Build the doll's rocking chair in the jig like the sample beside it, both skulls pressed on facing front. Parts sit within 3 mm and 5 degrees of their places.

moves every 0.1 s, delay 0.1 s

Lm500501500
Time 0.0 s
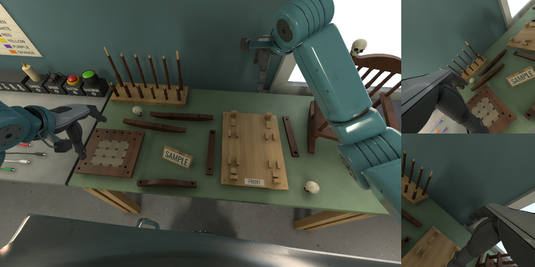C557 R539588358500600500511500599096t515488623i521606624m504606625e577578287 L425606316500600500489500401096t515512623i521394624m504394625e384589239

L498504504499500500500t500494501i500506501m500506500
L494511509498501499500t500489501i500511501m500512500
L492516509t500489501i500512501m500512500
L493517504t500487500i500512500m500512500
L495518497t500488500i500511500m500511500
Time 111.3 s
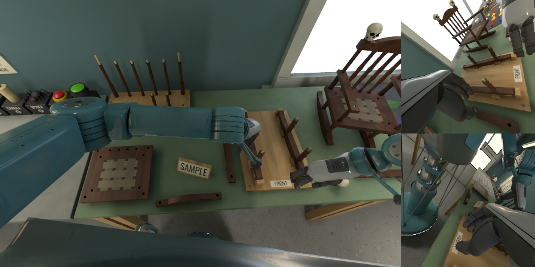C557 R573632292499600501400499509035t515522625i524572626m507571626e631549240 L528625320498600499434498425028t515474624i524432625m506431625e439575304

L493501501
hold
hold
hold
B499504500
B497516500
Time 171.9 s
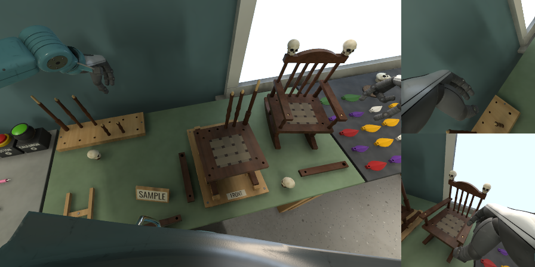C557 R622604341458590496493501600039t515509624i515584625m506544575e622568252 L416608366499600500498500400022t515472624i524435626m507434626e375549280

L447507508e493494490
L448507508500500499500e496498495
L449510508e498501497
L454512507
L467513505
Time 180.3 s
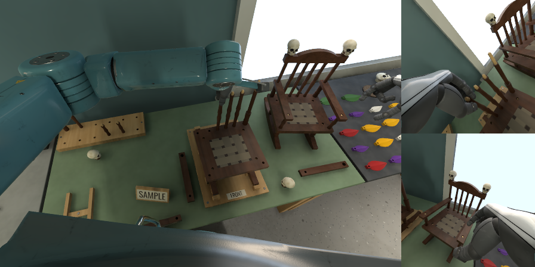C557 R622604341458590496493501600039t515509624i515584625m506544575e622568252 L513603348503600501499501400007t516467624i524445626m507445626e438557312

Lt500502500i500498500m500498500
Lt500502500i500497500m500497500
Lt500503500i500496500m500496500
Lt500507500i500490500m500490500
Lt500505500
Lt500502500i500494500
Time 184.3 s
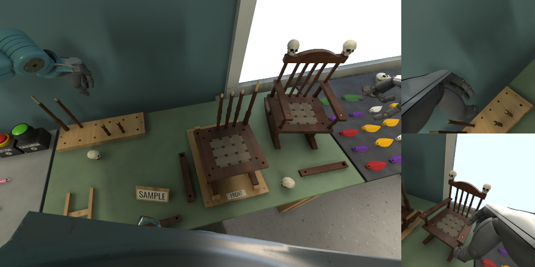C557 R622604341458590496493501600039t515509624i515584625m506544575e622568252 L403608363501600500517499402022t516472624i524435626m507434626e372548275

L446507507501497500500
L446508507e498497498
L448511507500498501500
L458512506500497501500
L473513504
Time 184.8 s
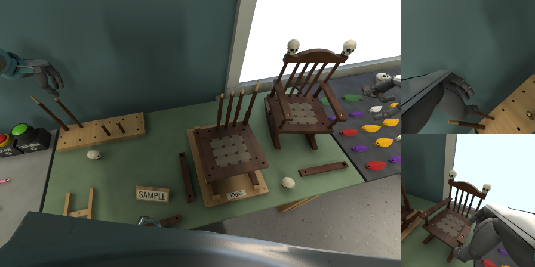C557 R622604341458590496493501600039t515509624i515584625m506544575e622568252 L371613367500600500523500403022t515472624i524435626m507434626e371547273

L486512502
L494509501
L499506500
hold
hold
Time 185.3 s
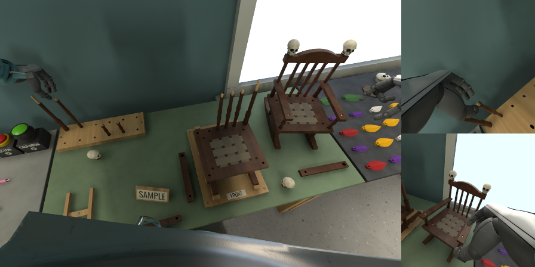C557 R622604341458590496493501600039t515509624i515584625m506544575e622568252 L366618367500600500524500403022t515472624i524435626m507434626e372549274

L500500500
hold
L500505501
L500514501500499500500
L500521500
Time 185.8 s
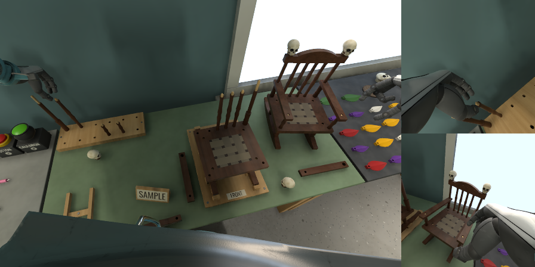C557 R622604341458590496493501600039t515509624i515584625m506544575e622568252 L366619368500600500524500403022t515472624i524435626m507434626e373550275

L500523500
L500520500
L499514500
L500508500
hold
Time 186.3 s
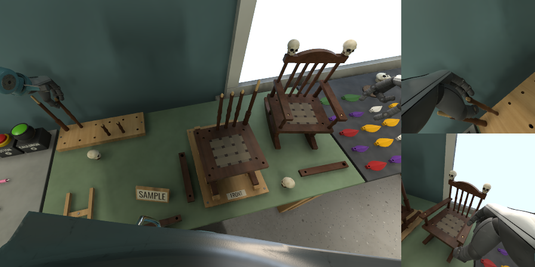C557 R622604341458590496493501600039t515509624i515584625m506544575e622568252 L366629368500600500524500403022t515472624i524435626m507434626e375554277

hold
hold
Lt500495500i500506500m500506500
hold
Li500506500m500506500
Lt500496500i500506500m500506500
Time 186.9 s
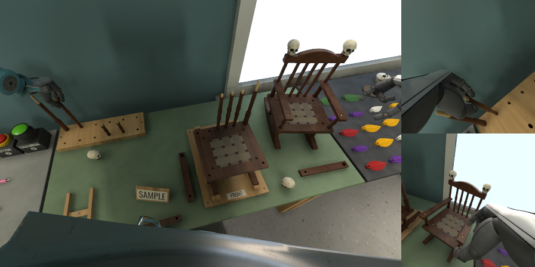C557 R622604341458590496493501600039t515509624i515584625m506544575e622568252 L366629368500600500524500403013t516468624i524440626m507439626e375554277

Lt499496500i500506500m500506500
Lt499496500i500506500m500506500
Lt499500500i499505500m500502500
Lt500497499i499501499m499502499
L500501500t501497499
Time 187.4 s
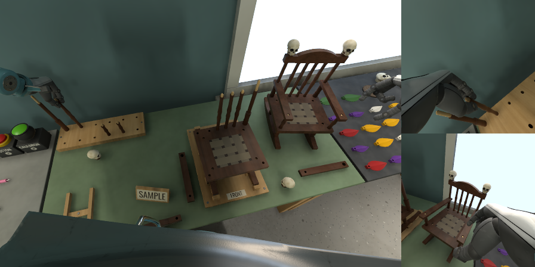C557 R622604341458590496493501600039t515509624i515584625m506544575e622568252 L366629368500600500524500403006t515466625i524446626m507445626e375554277

hold
Lm500501499
hold
hold
L500492500
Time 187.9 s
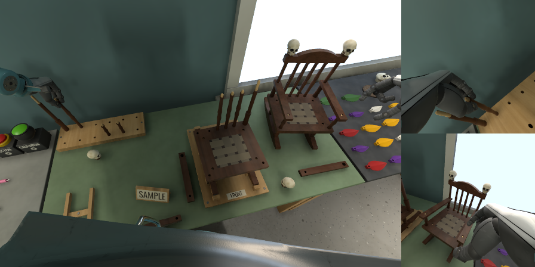C557 R622604341458590496493501600039t515509624i515584625m506544575e622568252 L366629368500600500524500403006t516466625i524445626m506445626e375554277

L500484500
L501479500
L504477500
L511476500
L521478499
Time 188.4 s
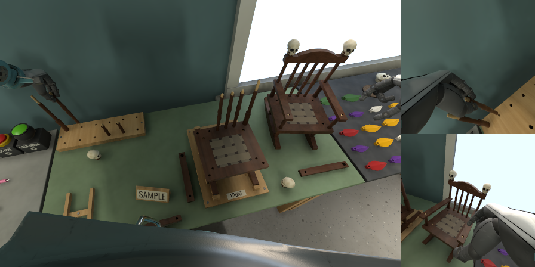C557 R622604341458590496493501600039t515509624i515584625m506544575e622568252 L367620367500600500525500403006t516466625i524445626m506445626e373551275

L533479498501500500500
L544480497
L548481497e500493502
L549483496500500500500
L550484496501500500500
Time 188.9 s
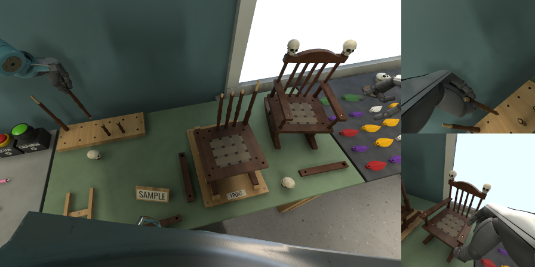C557 R622604341458590496493501600039t515509624i515584625m506544575e622568252 L387609366499600501525501403006t516466625i524445626m506445626e372547273

L550484495t499497499
L550484494
L550485494
L551487493
L551489492e515501521
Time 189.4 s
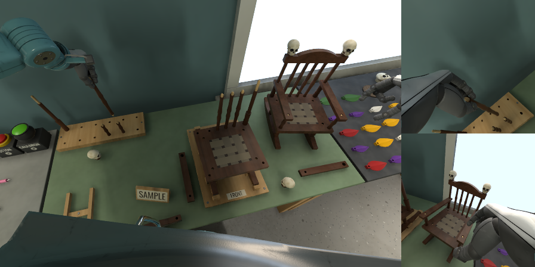C557 R622604341458591496493501600039t515509624i515584625m506544575e622568252 L417600363499600502525502403006t515465624i524445625m506444626e376548281

L551492491
L551493491
L551495490499500500500
L551496490
L551497490499500500500e530504526
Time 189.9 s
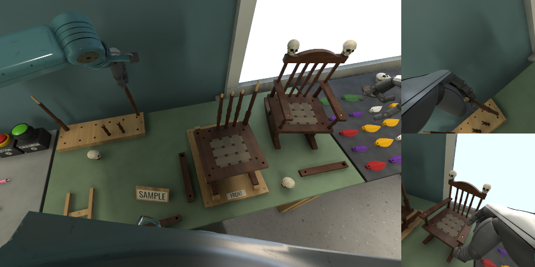C557 R622604341458591496493501600039t515509624i515584625m506544575e622568252 L444597358499600502525502403006t515465624i524445625m506444626e388551294

L552498490e533502526
L552498490
L551497491499500499500
L551496490
L551495490
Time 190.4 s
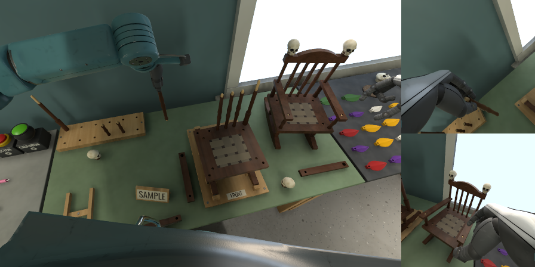C557 R622604341458591496493501600039t515509624i515584625m506544575e622568252 L472595353500600500525500403006t515465624i524445625m506444626e408553307

L551494490e546499516
L551494490e546498513
L550496490e548498510
L548499491e545500506
L537503493e535501503
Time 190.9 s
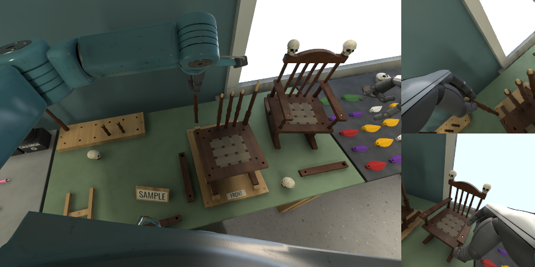C557 R622604341458591496493501600039t515509624i515584625m506544575e622568252 L499593348500600500525500403006t515465624i524445625m506444626e432553313

L523507495
L511508498499500499500
L505507499
L502505500500500500500
L501503500
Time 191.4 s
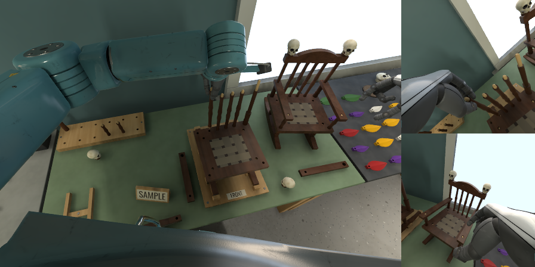C557 R622603341458591496493501600039t515509624i515584625m506544575e622568252 L505596346500600499525499403006t515465624i524445625m506444626e439554313

L500501500
hold
hold
hold
L500503499
L500506499
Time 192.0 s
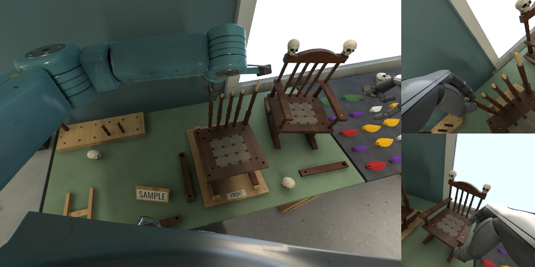C557 R622604341458590496493501600039t515509624i515584625m506544575e622568252 L505597346500600500525499403006t515465624i524445625m506444626e439554313

L500507498
L500506498
L500506499
L500506500
L500506500
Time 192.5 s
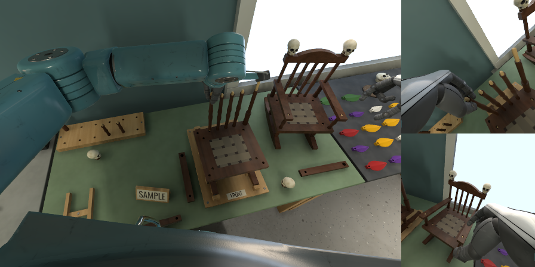C557 R622604341458590496493501600039t515509624i515584625m506544575e622568252 L506600346500600499525499403006t515465624i524445625m506444626e439556313

L500506500
L500506500
L500505500
L500503500
hold
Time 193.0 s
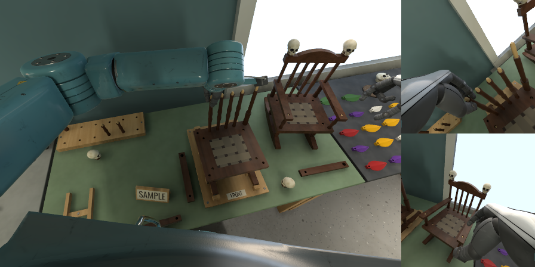C557 R622604341458590496493501600039t515509624i515584625m506544575e622568252 L506603346500600500525500403006t515465624i524445625m506444626e439558312

hold
Lt500499500m500501500
Lt501500500i500501500m500500501
Lt500501500i500499500m500499500
Lt500502500i500498500m500498500
Lt500502500i500497500m500497499
Lt500503500i500496500m500496500
Lt500507500i500491500m500491500
Lt500505500m500492500
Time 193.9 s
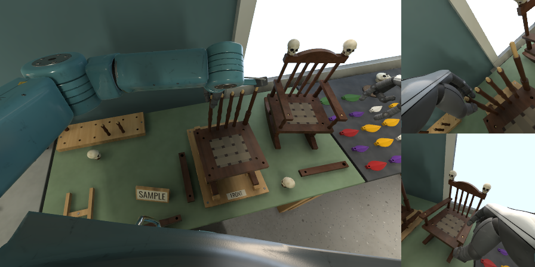C557 R622604341458590496493501600039t515509624i515584625m506544575e622568252 L506603346500600499525499403013t515469624i524441625m506441626e439558312

hold
hold
hold
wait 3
L500499500
L500498500
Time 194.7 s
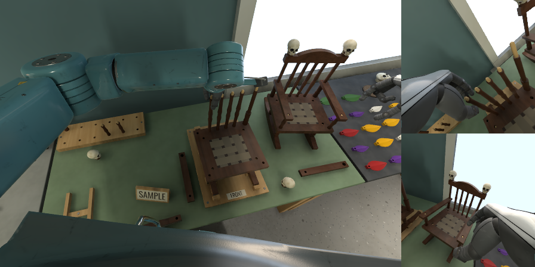C557 R622604341458590496493501600039t515509624i515584625m506544575e622568252 L505603346500600499525499403024t515473624i524434626m506433625e439558312

L500493500
L500487500
L499481500500500501500
L499476500e500482504
L495477501500499500500e495476505
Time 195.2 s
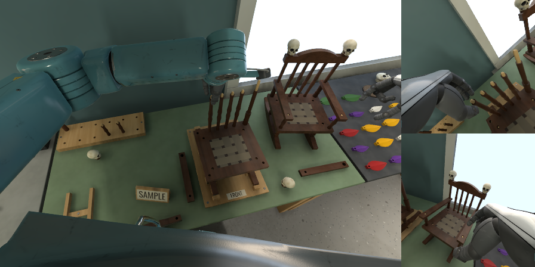C557 R622604341458590496493501600039t515509624i515584625m506544575e622568252 L505597346499600500525500403024t515473624i524434626m506433625e439555313

L487484502e487481503
L474492503500498500500e475492500
L460498505500498500500e463499497
L451503506500498500500e455501494
L448506507500498500500e452501490
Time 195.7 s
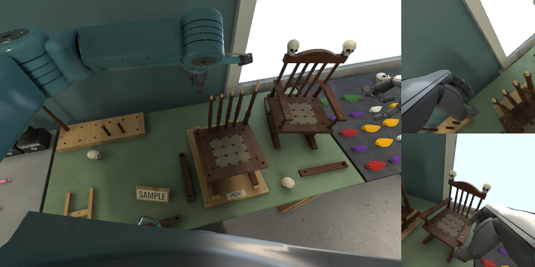C557 R622604341458590496493501600039t515509624i515584625m506544575e622568252 L489591348500600500528500404024t515473624i524434626m506433625e424549313

L447507506499498500500t501497500i500501500m500501500e453501487
L447507506499498500500t501496499i500502499m500502499e453501483
L447506507500497500500t500498500i500501500m500501500e457500481
L447505507500497501500i500501500m500501500e457498478
L447506506500497501500e460498476
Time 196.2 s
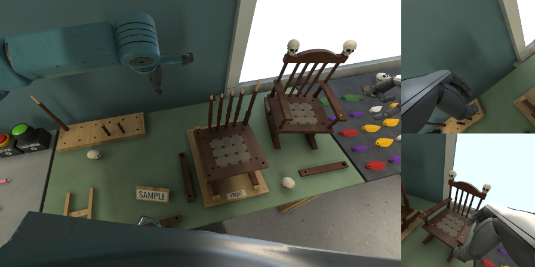C557 R622604341458590496493501600039t515509624i515584625m506544575e622568252 L461595351500600500532500405020t515470624i524435625m506435625e400549303

L447505507500497500500m500501500e463498474
L446504507e465496472
L446504506500498500500e468495471
L447505506500497500500e472495472
L447506507500497500500e476495473
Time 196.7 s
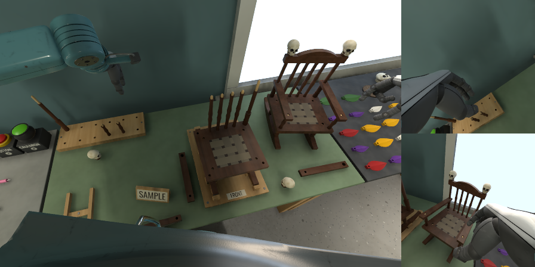C557 R622604341458590496493501600039t515509624i515584625m506544575e622568252 L435597354500600500536500407020t515471624i524436625m506436625e384547291

L447506507500498500500
L447506507500498500500
L447507506500497500500
L447507506500497500500
L447507507501497501500
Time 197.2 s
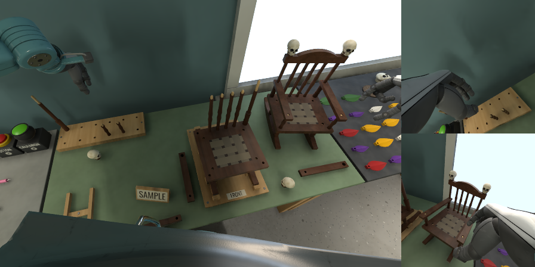C557 R622604341458590496493501600039t515509624i515584625m506544575e622568252 L404601358500600499541499409020t515471624i524436625m506436625e372545275

L447506507
L447506506500498500500
L446506506500497500500
L446505507
L447504507500498500500
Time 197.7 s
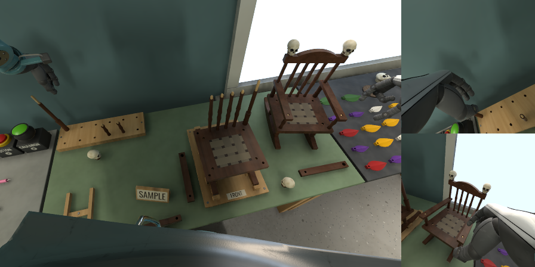C557 R622604341458590496493501600039t515509624i515584625m506544575e622568252 L375604361500600499544499410020t515471624i524436625m506436625e369544269

L448505506500497500500
L451508506e502500506
L460511505501498501500
L474511504
L487511501
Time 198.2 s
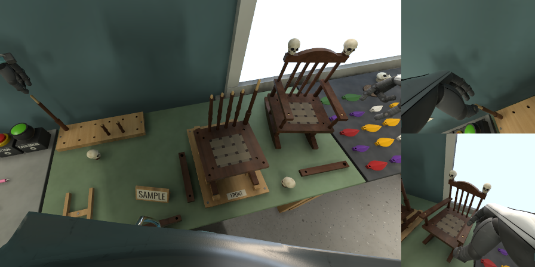C557 R622603341458591496493501600039t515509624i515584625m506544575e622568252 L353607364500600500548500412020t515471624i524436625m506436625e370543271

L495509500500499500500
L499505501
L500503501
hold
hold
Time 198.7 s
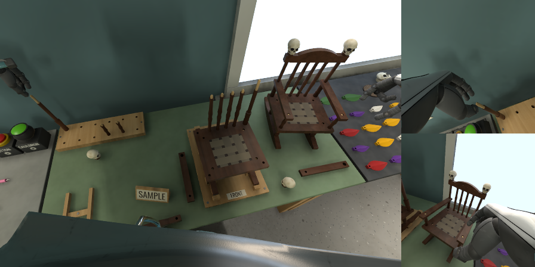C557 R622603341458590496493501600039t515509624i515584625m506544575e622568252 L351611364500600500548500413020t515471624i524436625m506436625e371545272

hold
L500509499
L500518499
L500525500
L500528500
L500526500
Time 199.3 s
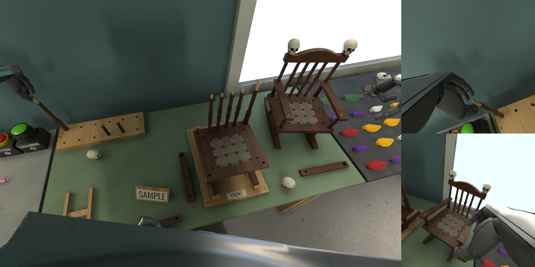C557 R622603341458590496493501600039t515509624i515584625m506544575e622568252 L351619364500600500548500413020t515471624i524436625m506436625e372548274

L500521500
L501516500
L500511500
L500506500
hold
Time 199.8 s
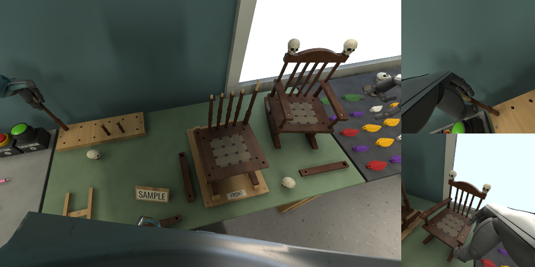C557 R622603341458590496493501600039t515509624i515584625m506544575e622568252 L351628364500600500549500413020t515471624i524436625m506436625e374552276

hold
Lt500497500i500503500m500503500
Lt500495500i500505500m500505500
Lt500495500i500505500
Lt500495500i500505500m500505500
Lt500495500i500505500m500505500
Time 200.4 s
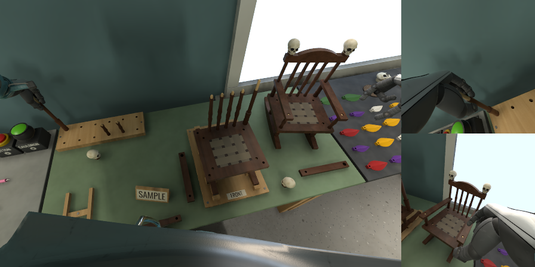C557 R622603341458590496493501600039t515509624i515584625m506544575e622568252 L351628364500600500549500413011t515466625i524440625m506440625e374552276

Lt500495500i500505500m500505500
Lt500500499i500506500m500505500
Lt500497499i499502499m500501499
L500500500
Li499499499
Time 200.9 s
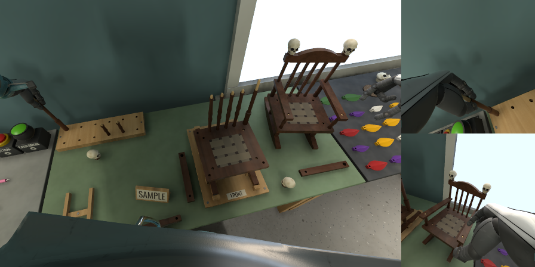C557 R622603341458590496493501600039t515509624i515584625m506544575e622568252 L351628364500600500549500413005t515465625i524445626m506444625e374552276

hold
hold
L500492500
L500484500
L501478500500501500500
